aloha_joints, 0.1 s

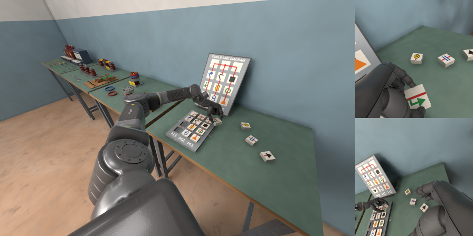R joints 73 41 -35 108 -90 73 -100, 461 -60 372, -22 87 -45, 97 14 -20, 96, tips 15 -12 123, 21 106 124, 4 106 125, -13 107 122, -28 104 102. L joints 59 70 -60 76 118 -52 -13, 523 398 80, -6 -50 -86, -98 20 -5, 24, tips 15 -20 124, 15 -73 125, 6 -45 63, -10 -43 56, -22 -42 51. Torso joints 296. Base. Head 57 39. Camera 57 74 546, 40 65 -64, 84 -54 -3
[1.023, 1.227, -1.044, 1.333, 2.056, -0.900, -0.227, 0.25, 0.015, -0.020, 0.124, 0.015, -0.073, 0.125, 0.006, -0.045, 0.063, -0.010, -0.043, 0.056, -0.022, -0.042, 0.051, 1.283, 0.709, -0.614, 1.876, -1.566, 1.274, -1.742, 1.00, 0.015, -0.012, 0.123, 0.021, 0.106, 0.124, 0.004, 0.106, 0.125, -0.013, 0.107, 0.122, -0.028, 0.104, 0.102, 0.296, 0.000, 0.000, 0.000, 0.999, 0.679]

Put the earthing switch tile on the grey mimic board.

[1.009, 1.224, -0.996, 1.223, 2.155, -1.097, -0.496, 0.09, 0.016, -0.038, 0.120, 0.017, -0.055, 0.121, 0.006, -0.045, 0.063, -0.010, -0.043, 0.056, -0.022, -0.042, 0.051, 1.283, 0.709, -0.614, 1.877, -1.566, 1.274, -1.742, 1.00, 0.015, -0.012, 0.123, 0.021, 0.106, 0.124, 0.004, 0.106, 0.125, -0.013, 0.107, 0.122, -0.028, 0.104, 0.102, 0.296, 0.000, 0.000, 0.000, 0.997, 0.679]
